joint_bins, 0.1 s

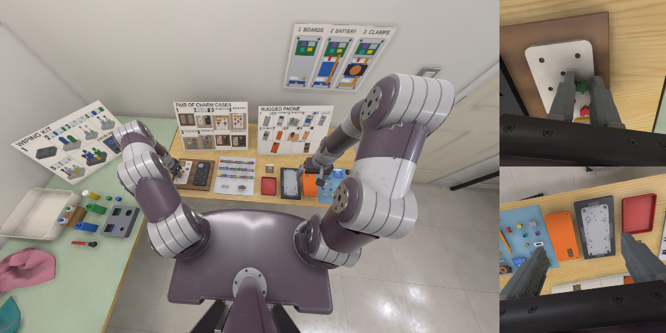R joints 11 14 28 122 0 16 -11, 336 -241 1050, 0 0 -100, 0 100 0, 94. L joints 37 69 18 73 0 20 -56, 409 449 841, 0 0 -100, 32 95 0, 23. Torso joints 852. Base. Camera 8 5 1710, 48 3 -88, 6 -100 0

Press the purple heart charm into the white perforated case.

128 128 128 128 128 128 128 255 127 125 128 131 128 129 131 61 128 128 128 128
